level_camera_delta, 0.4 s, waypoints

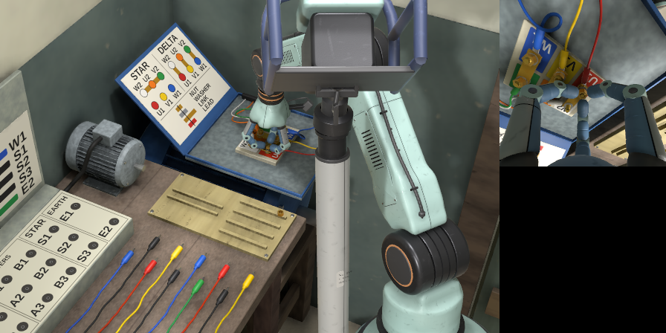R 65 1315 1509, 0 100 1, -33 1 -94, 16, tips 0 -16 133, 14 8 133, -14 8 133. Base. Camera 1344, 1 67 74, 100 -2 0

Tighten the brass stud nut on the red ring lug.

R500500500500500500490t500505500i495498500m505497500
